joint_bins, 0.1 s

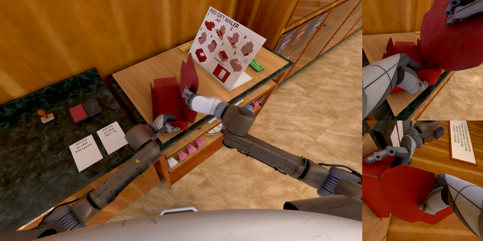R joints 12 41 -46 115 -23 -11 -6, 587 -97 205, 93 15 -32, -6 96 28, 0, tips 17 43 134, 24 57 135, 6 59 135, -11 64 131. L joints 9 18 -47 107 5 -48 75, 527 -31 49, 2 -68 -74, -100 -5 2, 9, tips 18 -45 133, 24 -67 135, 6 -75 135, -11 -71 131. Torso joints 914. Base. Head -6 56. Camera 123 -10 712, 55 -5 -83, -10 -100 0

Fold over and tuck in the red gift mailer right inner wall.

131 131 125 129 128 125 127 1 128 127 128 128 128 128 128 129 129 128 128 128 128 128 128 127 129 131 128 0 128 128 128 129 127 129 128 128 128 128 128 128 128 128 128 128 128 128
